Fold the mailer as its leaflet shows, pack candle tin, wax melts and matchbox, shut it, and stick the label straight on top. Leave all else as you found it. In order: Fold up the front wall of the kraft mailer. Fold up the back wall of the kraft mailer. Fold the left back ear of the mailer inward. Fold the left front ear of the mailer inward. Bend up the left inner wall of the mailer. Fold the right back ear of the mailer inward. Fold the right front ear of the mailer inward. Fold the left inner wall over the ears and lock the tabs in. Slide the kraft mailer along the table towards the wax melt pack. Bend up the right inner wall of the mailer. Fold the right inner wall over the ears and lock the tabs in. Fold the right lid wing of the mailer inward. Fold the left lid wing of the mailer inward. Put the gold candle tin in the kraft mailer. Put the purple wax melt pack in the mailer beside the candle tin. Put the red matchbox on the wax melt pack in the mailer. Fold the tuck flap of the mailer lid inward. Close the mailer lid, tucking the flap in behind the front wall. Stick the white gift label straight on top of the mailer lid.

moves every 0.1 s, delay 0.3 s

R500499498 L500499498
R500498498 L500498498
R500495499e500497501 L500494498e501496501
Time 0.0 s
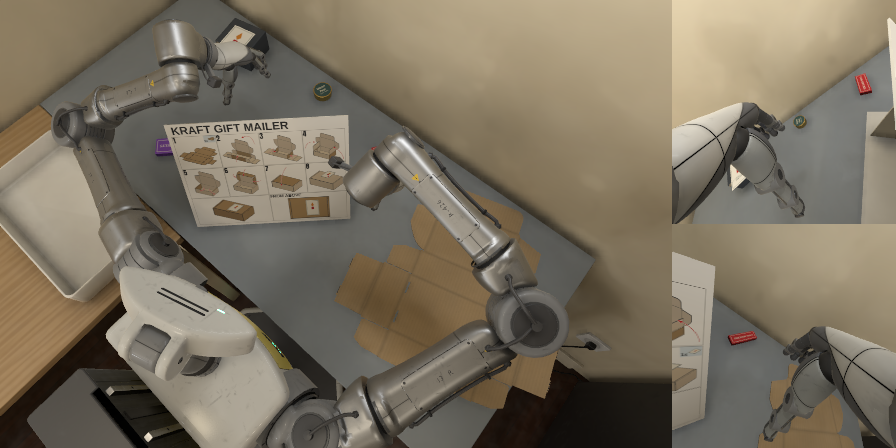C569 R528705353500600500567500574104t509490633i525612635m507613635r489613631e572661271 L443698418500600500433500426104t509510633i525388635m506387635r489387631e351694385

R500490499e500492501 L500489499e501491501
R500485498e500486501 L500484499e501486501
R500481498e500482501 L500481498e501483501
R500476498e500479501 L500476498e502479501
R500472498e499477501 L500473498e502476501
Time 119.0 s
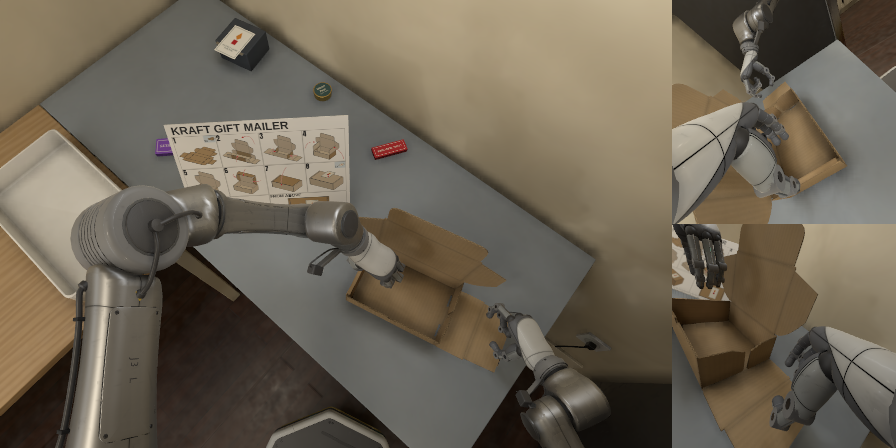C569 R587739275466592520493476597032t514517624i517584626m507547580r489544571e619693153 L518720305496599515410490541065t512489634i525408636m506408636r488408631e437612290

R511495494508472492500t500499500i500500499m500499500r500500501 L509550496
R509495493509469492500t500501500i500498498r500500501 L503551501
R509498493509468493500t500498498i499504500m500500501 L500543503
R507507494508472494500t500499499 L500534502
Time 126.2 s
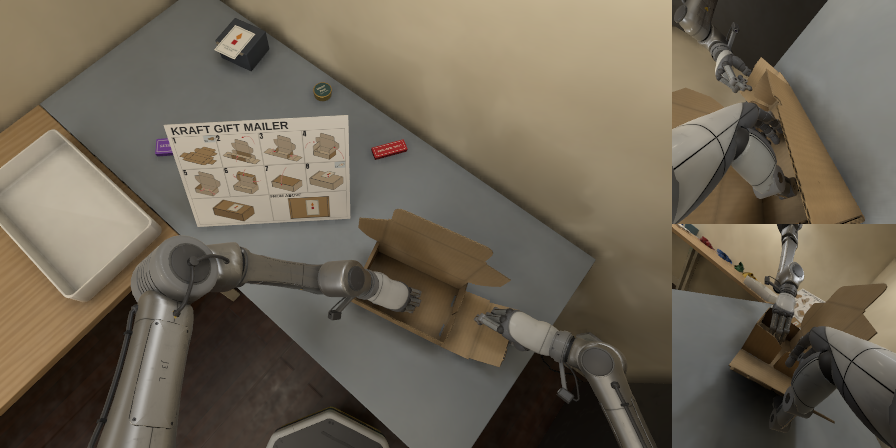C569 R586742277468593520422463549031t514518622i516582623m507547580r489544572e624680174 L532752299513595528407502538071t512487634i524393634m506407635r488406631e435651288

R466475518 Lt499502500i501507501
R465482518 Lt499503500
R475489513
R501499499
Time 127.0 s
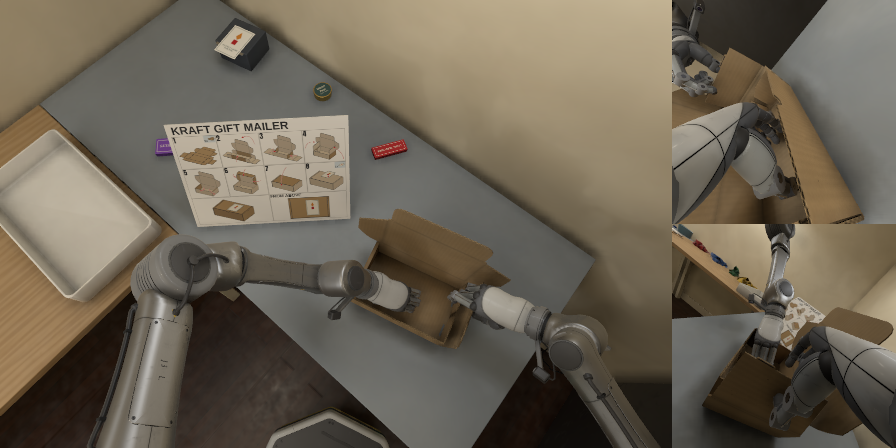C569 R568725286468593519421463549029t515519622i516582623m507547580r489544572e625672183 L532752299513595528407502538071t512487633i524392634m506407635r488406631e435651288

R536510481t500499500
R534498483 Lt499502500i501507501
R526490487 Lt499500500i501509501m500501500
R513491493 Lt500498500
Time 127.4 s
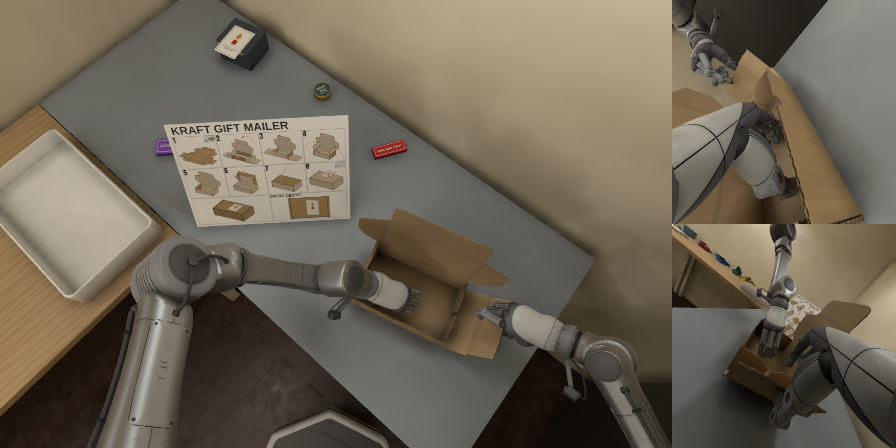C569 R583731278468592520422462549027t515521621i516582623m507547580r489544572e628673174 L532752299514595528407502538071t512487633i524393634m506407635r488406631e435651288

Lt499499500i501509502
R499500501 Lt499500500i501508502
Lt499501500
Rt500499501i500501501m500500501 Lt499502500m500499500
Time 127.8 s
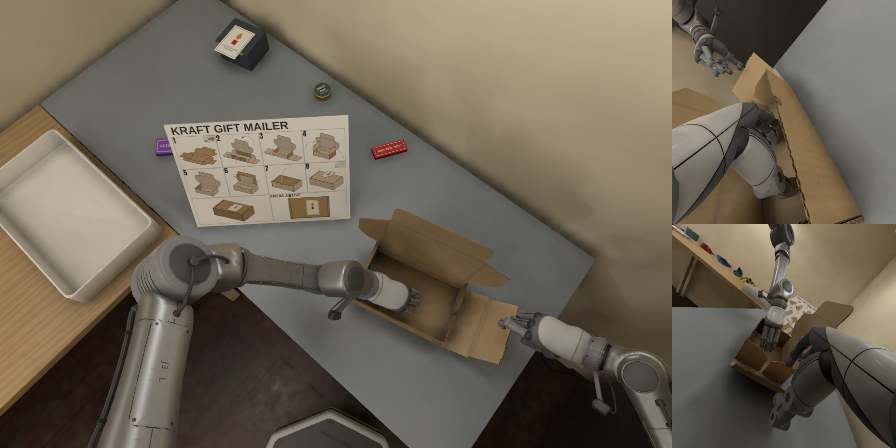C569 R594729272468593520422462549029t515520622i516582623m507547580r489544572e631672168 L532752299513595528407502538071t512487634i524393634m506408635r488406631e435651288

Rt499496505i500506506m499500508r500499503
Rt497487511i503517511m499505528r500497519
Rt495477511i503521510m499532548r498520549 Li501507501
Rt496477506i507522505m497556544r497557555
Ri506512501m498552526r499568536
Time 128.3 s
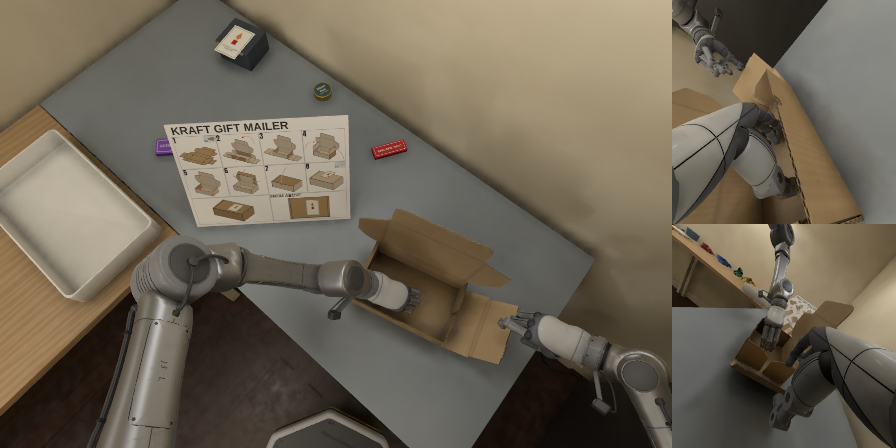C569 R594729272468593520421462549031t514518623i516584626m507547582r489543572e630672168 L532752299513595528407502538071t512487633i524393634m506407635r488406631e435651288

Rt499493499i505506500m503535506r502544510
Rt500497499m503516500r502518499
Rt500498499r501509499
R505499496500499501500t501503500i500499500m501496499r500499499
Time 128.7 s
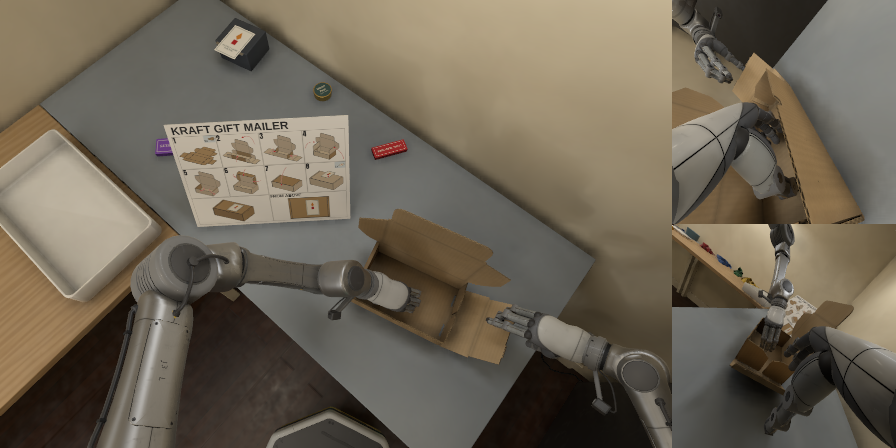C569 R594729272468593520421462549094t509493634i523611635m504596635r487591633e631672168 L532752299513595528407502538071t512487633i524393634m506407635r488406631e435651288

R521497485501496503500t501507501i500496500m500490500r500492500e503498494 Lt499503500
R532500477502494504500t502510501i500493500m500488500r500489500e503499492
R532511477503494504500t502511500i500494498m500489500r500490500e499505496
R521524484502495503500t502511500i500496498m500495500r500496500
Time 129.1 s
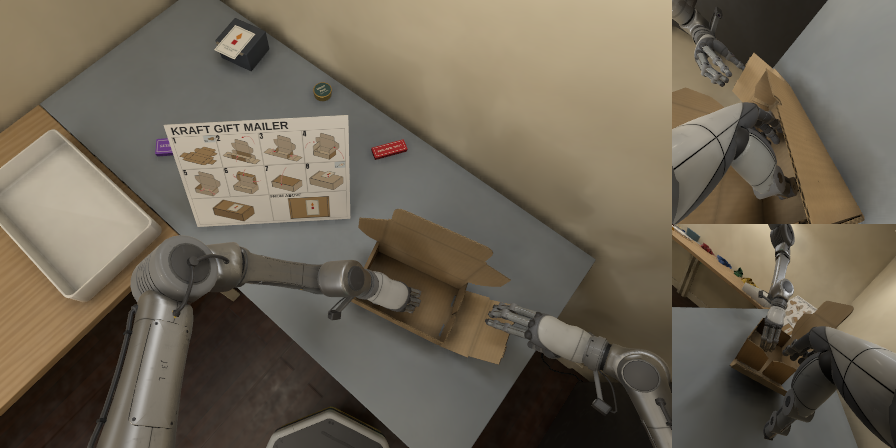C569 R595729272468592520421462549102t509491633i525610636m506611635r489611631e631672168 L532752299513595528407502538071t512487633i524393634m506407635r488406631e435651288

R508535493t501503500i500496499m500495500r500495500 Li501506502
R500534499t501503500i500496500
R497520501i500494500
Rt500503500i500499500 Lt499501500i501507501
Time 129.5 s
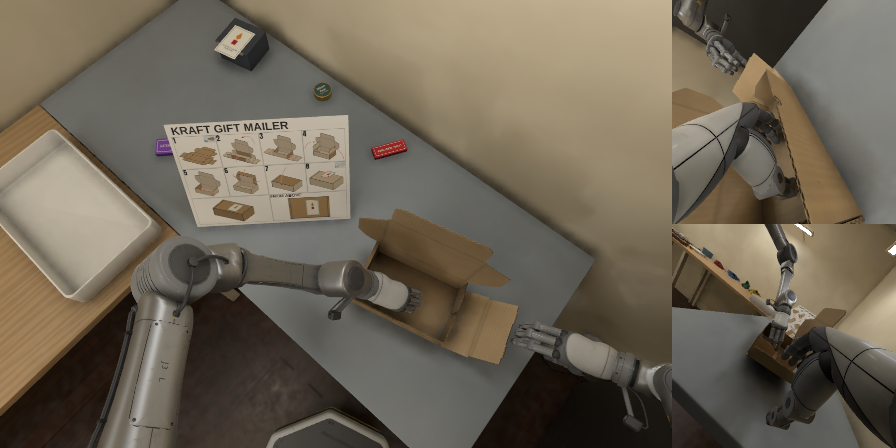C569 R606731264462590521420456542079t511503634i524600636m506597635r489598631e631673165 L532752299514595528407502538071t512488633i524393634m506407635r488406631e435652288

Rt500509500i500496500m500497500 Lt499501501i501508501m500501500
Rt500501500i500499500m500499500
hold
Rt499496500m500501500
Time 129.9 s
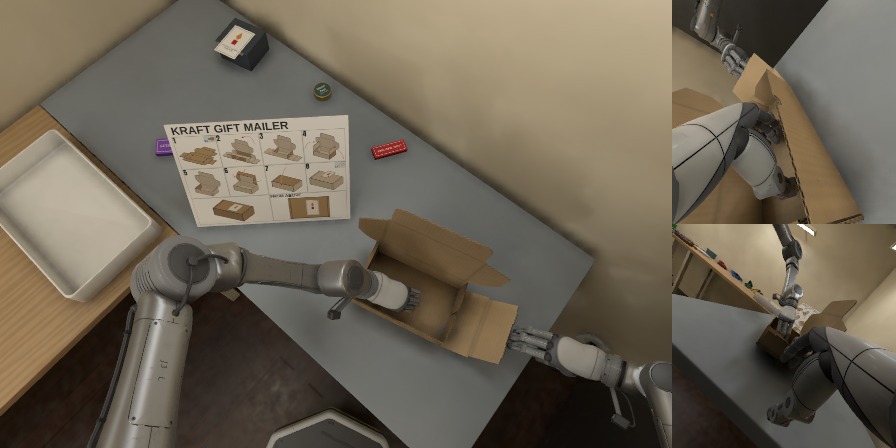C569 R607742263461590520420456540071t512508634i524595635m506594635r489595631e627678168 L532752299514595528408502538071t512487633i524393634m506407635r488406631e435651288

R498499502m500501500
Lm500499500
Lt499502500
hold
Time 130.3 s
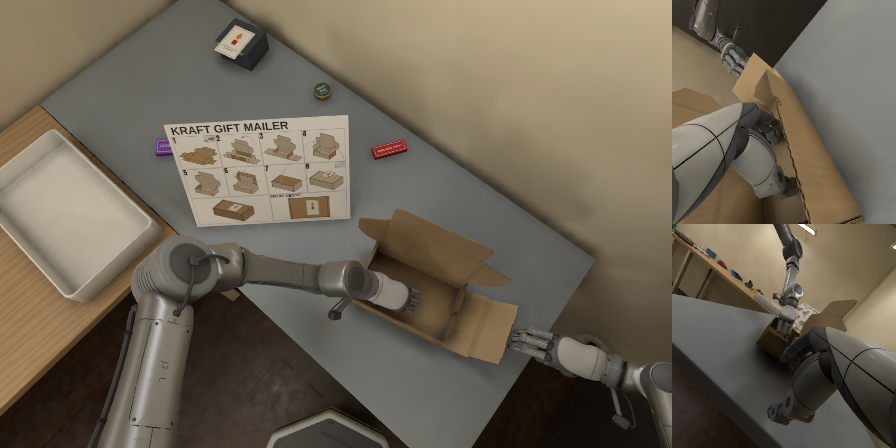C569 R607742263461590520420456541068t512509634i524594635m506593635r489595631e627678168 L532752299513595528407502538071t512487634i524393634m506408635r488406631e435651288

Lt499501500
Rt500501500i500499500m500499500r500499500
R494501504501500503500t501504500i500495500m500495500r500496500
R487501508503500506500r500495500
R478492512503500507500t500501500i500499500m500499500
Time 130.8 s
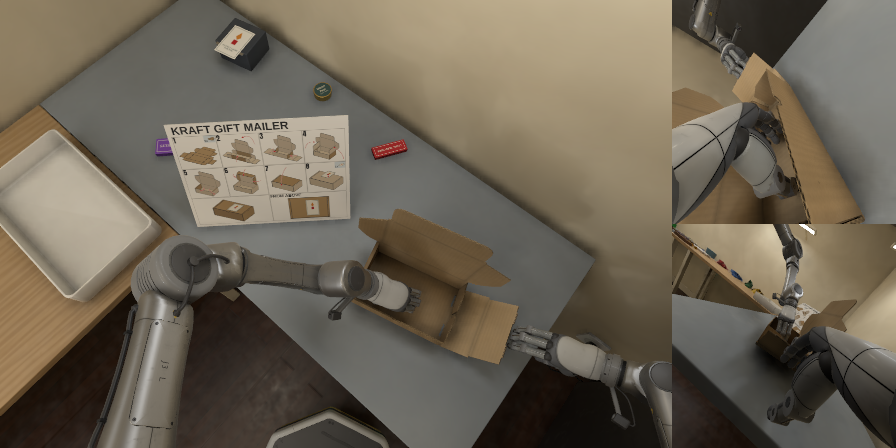C569 R607742263461590520420456541069t512508634i524594635m506593635r489595631e627678168 L532752299513595528407502538071t512487634i524393634m506407635r488406631e435651288

R473479514503500505500t500509500i500495500m500498500r500495500e500499505
R466471517502500504500t501519498i500490499m500495499
R461471519502500504500t502526496i499485499m500492499r500496500
R460476520t501521496i499487499m500491499
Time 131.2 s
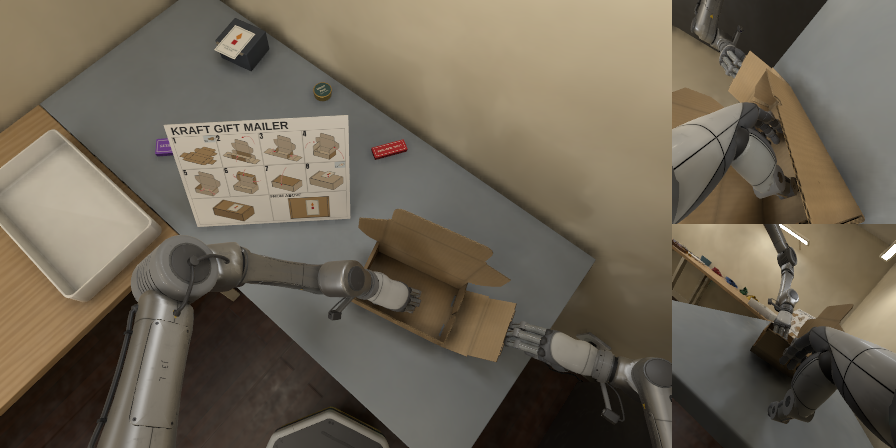C569 R601740267454586523423449539062t512512634i524590635m506589635r489590631e625680170 L532752299513595528407502538071t512487634i524393634m506407635r488406631e435651288

R463483519501500502500t498489502i501505501m500501501
R466489518500500500500t497482503i501509501m500505501e495499515
R466493517499500498500m500507501e496496517
R467497517499500496500m500505501
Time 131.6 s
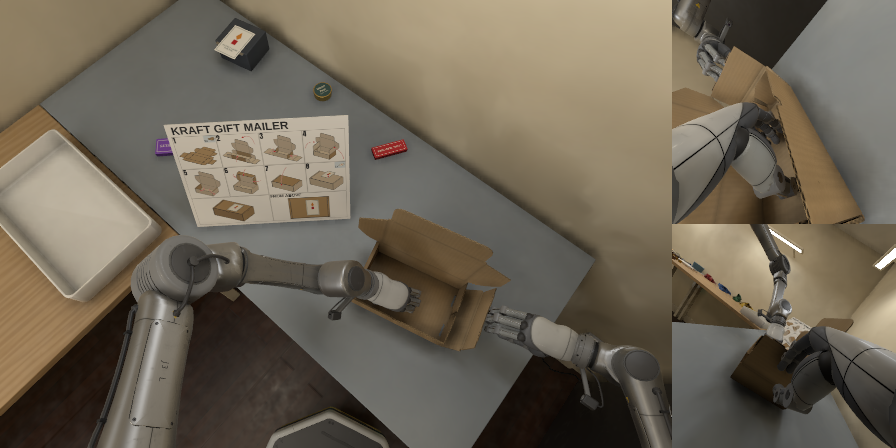C569 R585729274451583525426445538024t517537631i524574634m506579634r489585631e625679171 L532752299513595528407502538071t512487634i524393634m506407635r488406631e435651288

R467502517498500496500
R473506514497500495500t500499500
R480509510497500494500
R486512506498500494500m501501500
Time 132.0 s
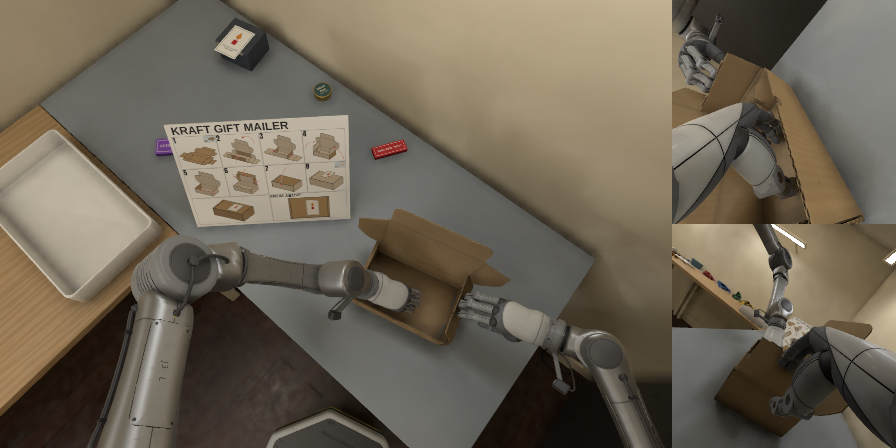C569 R572727281453585524424448538051t513518634i525584635m506586635r489585631e623678178 L532752299513595528407502538071t512487634i524393634m506407635r488406631e435651288

R489514505498500495500m501501500
R492516503498500495500m501500500
R493517502498500495500t500501500i500499500r500499500
R495517501497500495500t500503500e496498509
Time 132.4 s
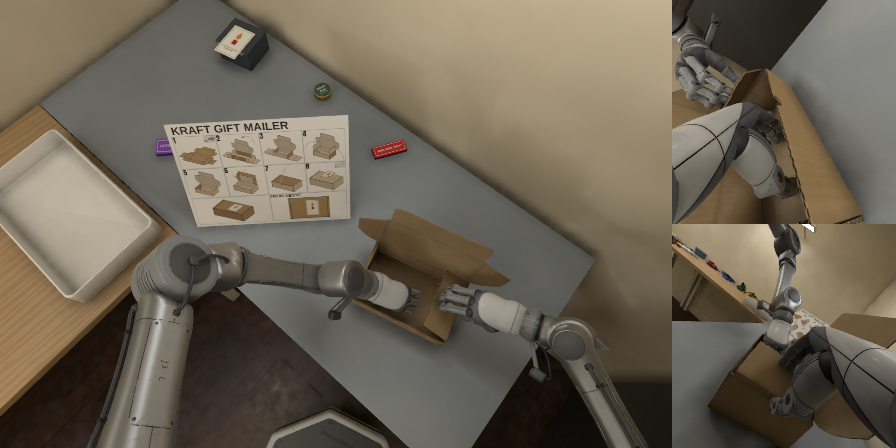C569 R565730284459589521420454540051t513517634i525584635m506585635r489585631e621678184 L532752299513595528407502538071t512487634i524393634m506407635r488406631e435651288

R497515501496500494500t500508499i500496500m499498500r500497500
R499513501t501508499r500495500
R500513500500500499500t500507499i500496500m499497500r500495500
R502514499501500501500t500506500
